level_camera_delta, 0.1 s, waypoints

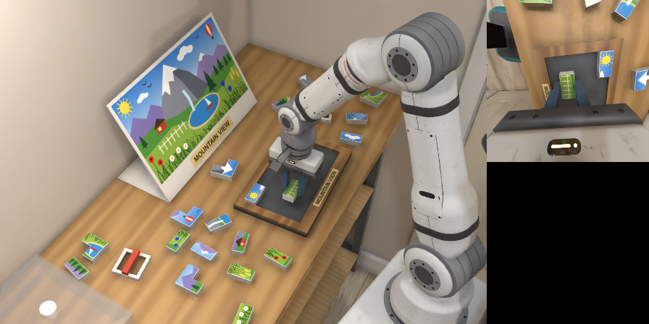R 113 1071 933, 0 100 0, -88 0 47, 27. Base. Camera 1136, 0 73 69, 100 0 0

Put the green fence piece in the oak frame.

R501508502500499500495 B501500500
